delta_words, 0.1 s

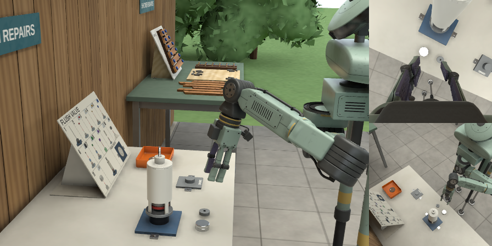R 92 523 1251, -27 96 -4, -32 -5 95, 48. Base. Camera 691, 1 29 96, 100 -2 0

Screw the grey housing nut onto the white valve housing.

R right 32 down 26 away 10 tipaway 2 ccw 8 tipright 4 B500500500
